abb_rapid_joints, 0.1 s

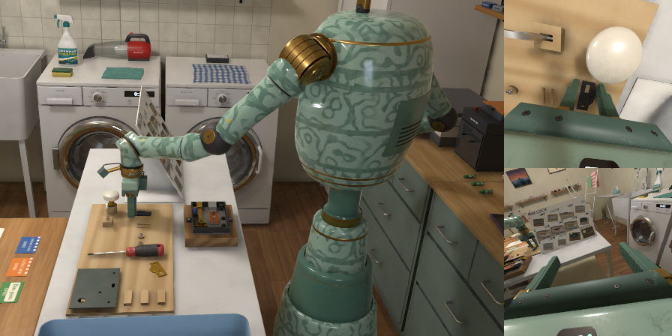R joints -34 22 7 116 -78 37 -103, 332 -237 196, 80 58 -14, 58 -81 -1, 110. L joints 32 24 -3 45 50 -92 58, 464 458 21, 0 2 -100, 72 -70 -1, 33. Torso joints 488. Base. Camera -822 1443 910, 58 -70 -41, -75 -66 6
T_ROB_R: MoveAbsJ [-34.5,21.9,7.5,116.2,-77.8,37.1,-103.2], vmax, fine, tool0;
T_ROB_R: g_MoveTo 110.0;
T_ROB_L: MoveAbsJ [32.2,24.4,-2.8,44.8,49.6,-92.3,57.8], vmax, fine, tool0;
T_ROB_L: g_MoveTo 33.5;
Set_torso [487.6];
Set_base [0.0,0.0,0.0];

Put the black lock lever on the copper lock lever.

T_ROB_L: MoveAbsJ [32.3,24.5,-2.8,44.6,49.5,-92.2,57.6], vmax, fine, tool0;
Set_base [0.1,-0.1,0.0];
